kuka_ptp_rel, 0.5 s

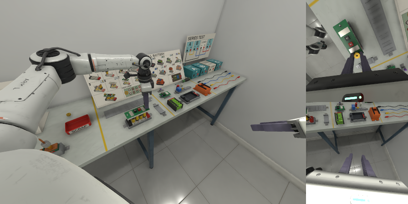R joints 80 62 -71 106 -94 66 4, 557 -226 183, 45 36 -82, 63 -77 0, 36. L joints 100 44 -105 81 -82 83 164, 540 286 103, 0 0 -100, 78 62 0, 23. Torso joints 385. Base. Head 27 40. Camera 146 39 514, 68 35 -64, 46 -89 0

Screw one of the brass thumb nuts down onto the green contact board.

L: PTP_REL {A1 -0.70, A2 0.01, A3 1.03, A4 -0.33, A5 -0.32, A6 0.57, A7 -46.92}
L: GRIP(0.3)
